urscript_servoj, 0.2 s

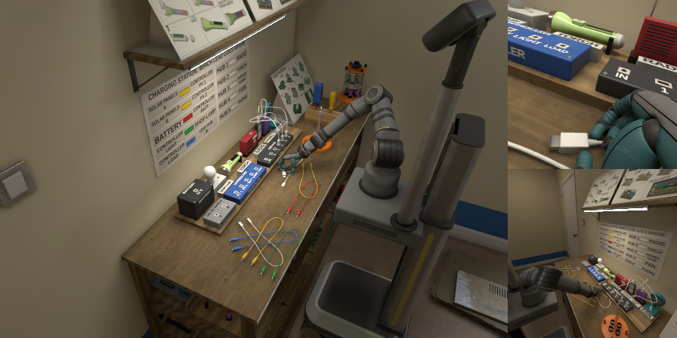R joints -109 -61 -134 115 -125 -10 91, 475 -50 0, 1 54 -84, 100 -2 0, 8, tips 14 25 91, 15 54 92, 5 36 62. Torso joints 572. Base. Camera -11 1175 1002, 37 -71 -60, -88 -47 0
servoj([-1.8986, -1.0729, -2.3313, 2.0019, -2.1894, -0.1668, 1.5895])
rq_move(230)
set_thumb([0.014, 0.025, 0.091])
set_index([0.015, 0.054, 0.092])
set_middle([0.005, 0.036, 0.062])
set_torso([0.572])
set_base([0.000, 0.000, 0.0000])

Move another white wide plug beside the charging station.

servoj([-1.9059, -1.1286, -2.3909, 1.9232, -2.2318, -0.3520, 1.6825])
rq_move(229)
set_index([0.014, 0.054, 0.092])
set_middle([0.005, 0.036, 0.063])
set_base([0.000, 0.000, 0.0001])
